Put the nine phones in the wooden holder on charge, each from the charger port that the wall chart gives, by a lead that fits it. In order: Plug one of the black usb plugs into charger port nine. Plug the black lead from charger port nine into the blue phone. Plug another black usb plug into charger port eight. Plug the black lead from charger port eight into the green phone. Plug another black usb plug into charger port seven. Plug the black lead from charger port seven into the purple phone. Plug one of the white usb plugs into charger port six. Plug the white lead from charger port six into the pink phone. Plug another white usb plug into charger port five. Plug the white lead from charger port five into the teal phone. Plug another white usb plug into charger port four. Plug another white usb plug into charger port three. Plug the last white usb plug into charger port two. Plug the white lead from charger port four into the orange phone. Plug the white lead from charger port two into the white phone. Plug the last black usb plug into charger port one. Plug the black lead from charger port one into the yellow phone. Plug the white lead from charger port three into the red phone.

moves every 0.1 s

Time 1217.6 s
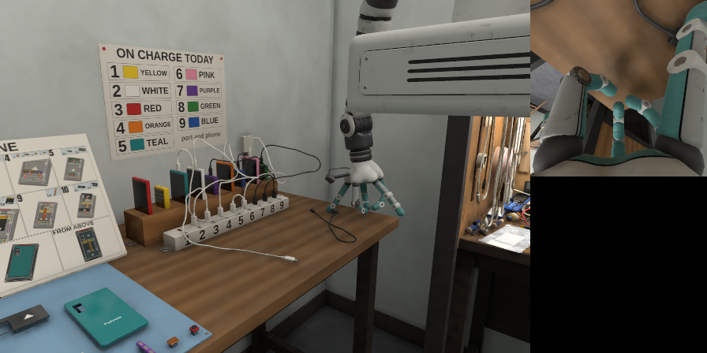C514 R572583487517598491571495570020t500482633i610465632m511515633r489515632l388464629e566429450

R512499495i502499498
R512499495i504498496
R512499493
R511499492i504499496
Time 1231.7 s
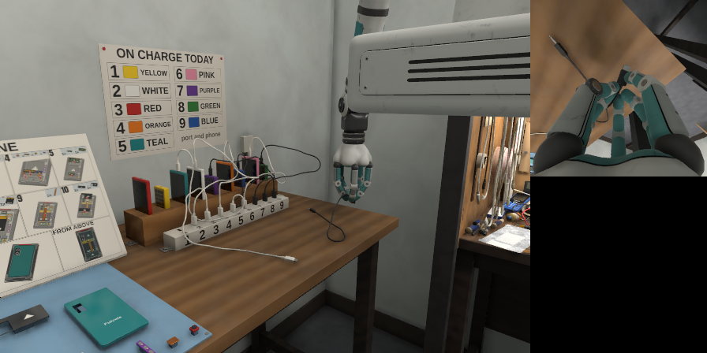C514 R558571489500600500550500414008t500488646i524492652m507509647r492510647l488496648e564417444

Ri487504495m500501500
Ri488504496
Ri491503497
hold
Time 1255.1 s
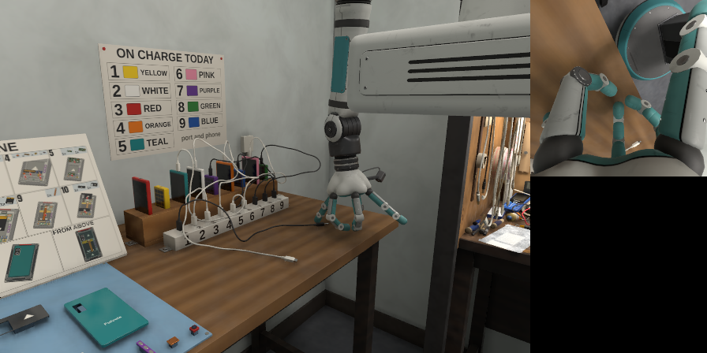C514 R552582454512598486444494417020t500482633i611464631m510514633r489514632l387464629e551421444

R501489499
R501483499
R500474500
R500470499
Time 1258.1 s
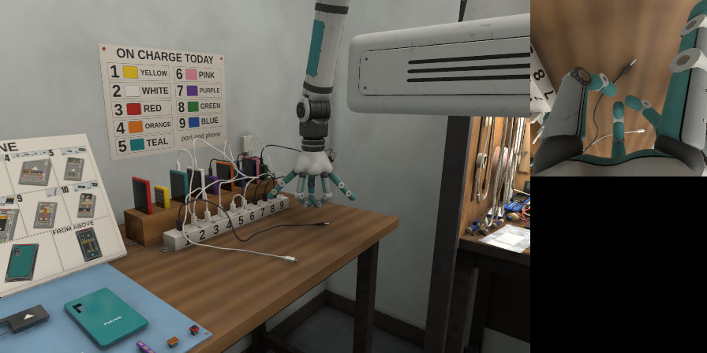C514 R529574474500600500490500400020t500482633i611464631m510514633r489514632l387464629e543417439

R500525497
R500524498
R501521499
R501516500
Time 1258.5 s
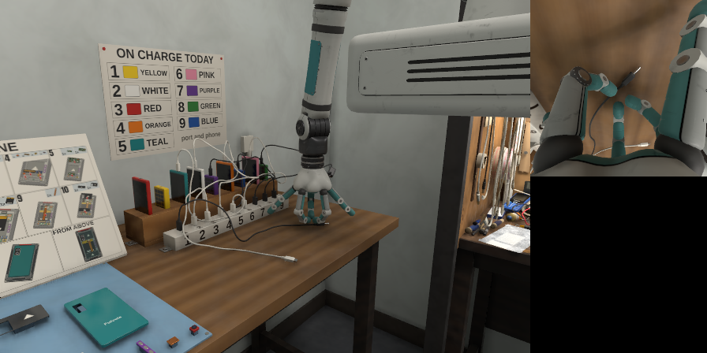C514 R529585473500600500490500400020t500482633i611464631m510514633r489514632l387464629e542426443

R501511500
R501507500
R500503500
R500501499
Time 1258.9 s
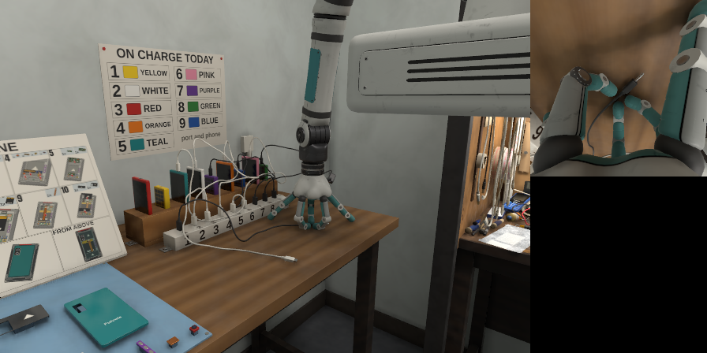C514 R529588474500600500490500400019t500482632i611464631m510514632r489514632l387464629e541429444

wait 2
Rt500503500i501500499m498498500r502498500
Rt500505500m497496500r503496500
hold
Rt500504501m497496501r503496501
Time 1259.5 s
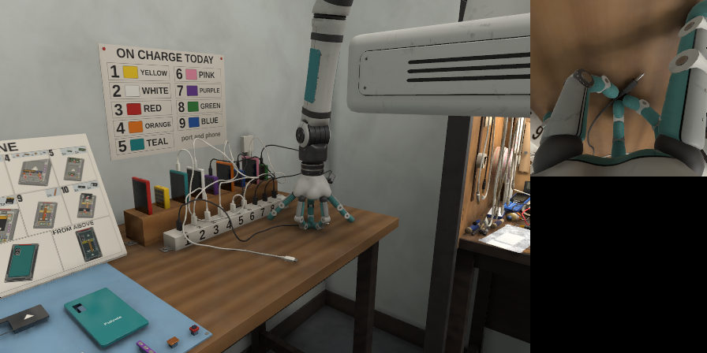C514 R528589474500600500490500400011t500487632i610464632m508511632r492511632l387464629e541429444

Rt500504501m497497501r502497501
Rt500504501m497497501r503497501
Rt500505500m497496500r503496500
Rt500505500m496496501
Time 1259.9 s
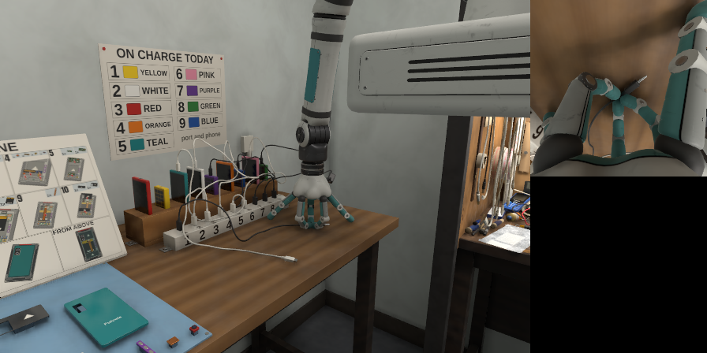C514 R528588474500600500490500400004t500491633i610464632m506508633r493508633l387464629e541429444

Rt500505500m499500500r504495501
Rt500501499r505494501
Rt500504496m496496496r503496496
Rt500511490i500500499m492490491r507492491l504501504
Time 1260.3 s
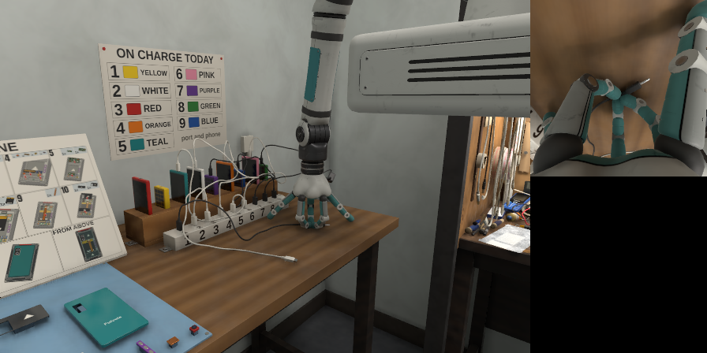C514 R528588473500600500490500400002t500491634i610464632m506508634r494506634l387464629e541429444

Rt500517485i497501502m489486487r509489486l506502505
Rt500518484i494502505m489485486r511487486
Ri494502504l506502505
Ri494502504l506502505
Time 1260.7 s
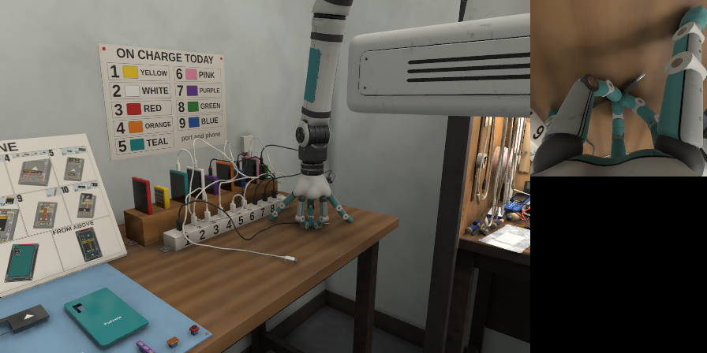C514 R528588474500600500490500401000t500493633i607465635m505506633r494506633l392465634e541429444

Ri494502504
Rl506502505
Ri495501504l506502505
R501498498
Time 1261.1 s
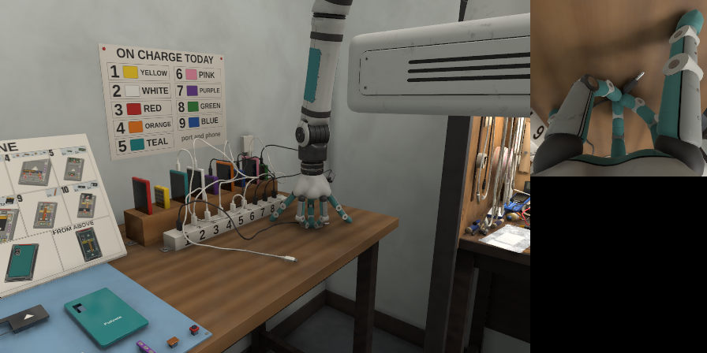C514 R529588474501600501490501401000t500493633i604466637m505506633r494506633l393466635e541429444

R501492498l507502505
R501483498
R501473499t500515486m490488488r510489488
R501467499t500512490i498501501m492491491r507491491l504501502
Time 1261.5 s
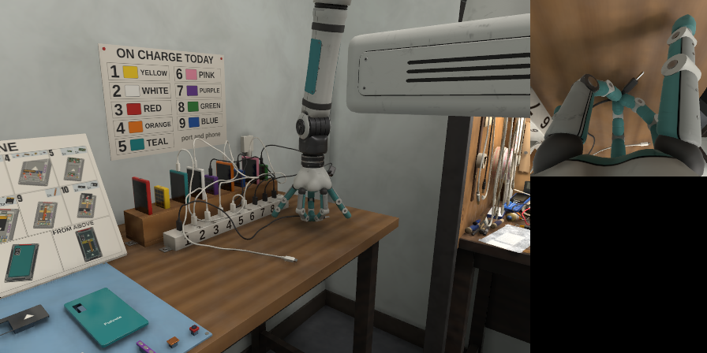C514 R529582473500600500490500400000t500493633i600467640m505506633r494506633l400468640e542423442

R501465500t500509493m494493494r506494494l505501503
R500472500l505501503
R500486499i498501501l504501502
Ri496501502
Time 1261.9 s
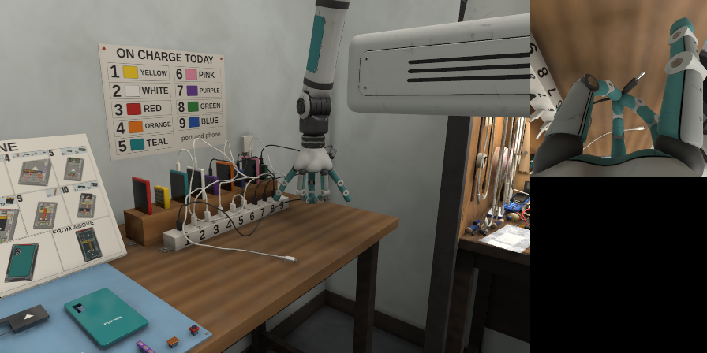C514 R529571473500600500490500400000t500493634i598468641m505506633r494506634l405469643e544414437

hold
Ri496501502l502501501
Ri495502502r496507506
Rr494510507l513504506
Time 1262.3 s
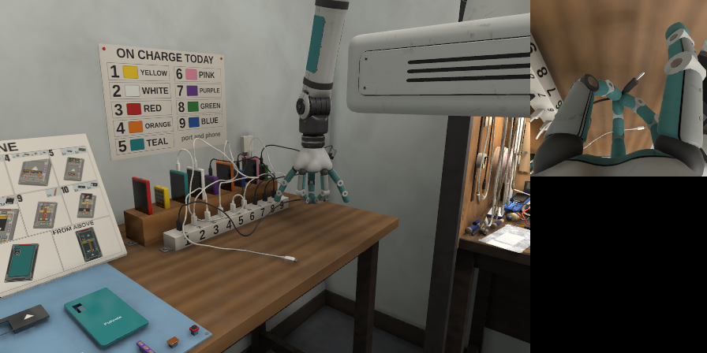C514 R529571473500600500490500400000t500493634i593470643m505506634r494507634l408470644e544414437

Ri496501501l515505506
Ri496501501r495507505l515505506
Ri495501501r497505504l515505505
Ri495502501l516505504
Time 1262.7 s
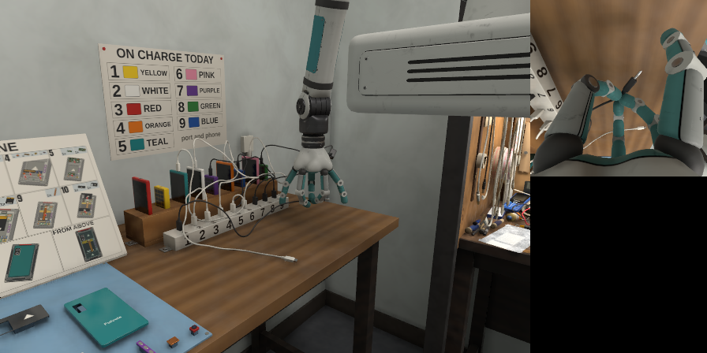C514 R529571473500600500490500400008t500493634i587472645m505506634r487517642l424475651e544414437

Ri495502501r498503503l516505503
Ri495502501r498503503l516505502
Ri496501501r498503503l516505501
hold
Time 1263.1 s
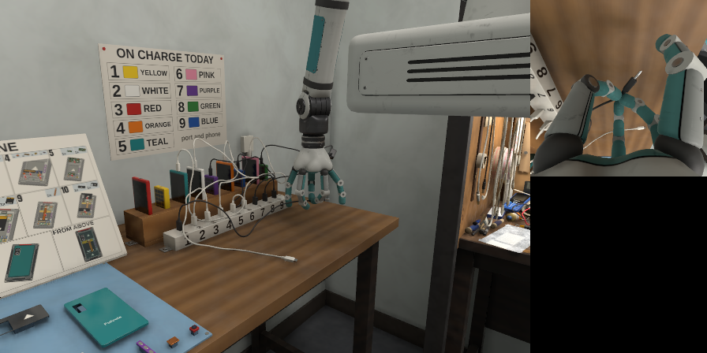C514 R529571473500600500490500400011t500493634i581474646m505506634r485521646l443481654e544414437

hold
Rr504495500l513504500
Rl512504500
Rl512504500
